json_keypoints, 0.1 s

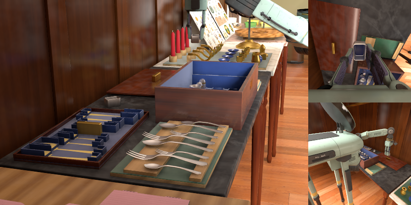R 664 -37 971, 2 0 -100, -99 -15 -1, 33. Base. Camera 267 1643 1197, 31 -91 -28, -95 -32 -2
{"arm": {"points": [662.1, -37.2, 1091.3, 690.3, -33.5, 971.7, 637.6, -41.4, 970.9]}, "base": [0.0, 0.0, 0.000]}

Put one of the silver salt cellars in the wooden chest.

{"arm": {"points": [620.9, 8.2, 1090.0, 644.7, 11.1, 970.0, 597.4, 5.8, 970.0]}, "base": [0.0, 0.1, 0.000]}
